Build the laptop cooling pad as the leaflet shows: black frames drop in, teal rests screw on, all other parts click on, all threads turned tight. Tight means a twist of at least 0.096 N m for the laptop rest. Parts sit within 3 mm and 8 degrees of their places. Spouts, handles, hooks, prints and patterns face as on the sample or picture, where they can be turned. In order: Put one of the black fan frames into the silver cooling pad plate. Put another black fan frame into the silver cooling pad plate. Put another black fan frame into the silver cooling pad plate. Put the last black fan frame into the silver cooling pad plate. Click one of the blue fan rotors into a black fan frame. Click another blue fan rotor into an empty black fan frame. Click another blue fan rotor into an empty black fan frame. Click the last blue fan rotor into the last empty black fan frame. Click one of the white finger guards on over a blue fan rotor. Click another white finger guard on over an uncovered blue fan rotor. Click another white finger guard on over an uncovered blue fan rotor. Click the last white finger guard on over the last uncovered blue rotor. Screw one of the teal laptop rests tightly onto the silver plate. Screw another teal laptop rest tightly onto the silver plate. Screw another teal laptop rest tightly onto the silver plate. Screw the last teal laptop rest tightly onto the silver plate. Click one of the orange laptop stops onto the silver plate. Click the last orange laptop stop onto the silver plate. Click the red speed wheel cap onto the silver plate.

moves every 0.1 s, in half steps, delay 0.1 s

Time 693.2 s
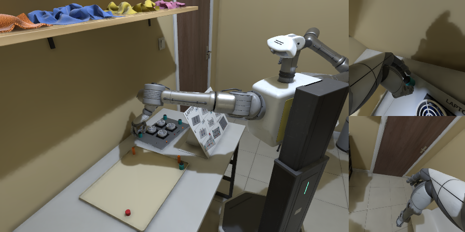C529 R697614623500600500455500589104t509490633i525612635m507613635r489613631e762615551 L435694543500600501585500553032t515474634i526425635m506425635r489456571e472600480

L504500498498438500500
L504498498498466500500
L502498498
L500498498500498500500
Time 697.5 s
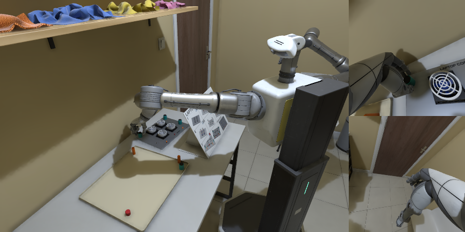C529 R697614623500600500455500589104t509490633i525612635m507613635r489613631e762614551 L435694542501600501598499478030t515472634i526426635m507426635r489454561e471596463

L502498500496404502500r500501506
L504498500498404502500r500501506
L502498498498408500500
L502498498498424500500
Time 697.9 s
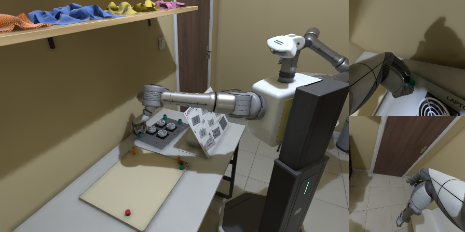C529 R697614623500600500455500589104t509490633i525612635m507613635r489613631e762615551 L435694543500600501588500548032t515473634i526425635m507425635r489456569e472602480

L502498498498444500500
L502500498500470500500
hold
hold
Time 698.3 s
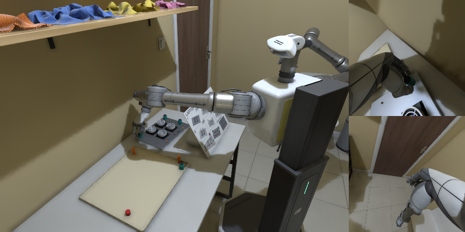C529 R697614623500600500455500589104t509490633i525612635m507613635r489613631e762615551 L435694543500600500560500580032t515473634i526425635m507425635r489456571e474607489

hold
L502498500t500498500i500502500m500502500
Lt501496500i500505500m500505500
hold
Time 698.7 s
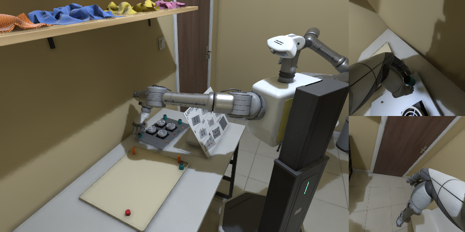C529 R697614623500600500455500589104t509490633i525612635m507613635r489613631e762615551 L435694543500600500559500580031t515473634i526425635m507426635r489456571e474607489

Lt501496500i500505500m500505500
Lt500497500i500505500m500505500
L500498500t500497500i500501500m499500500
L500498500500506500500t500497499i499502499m500501499
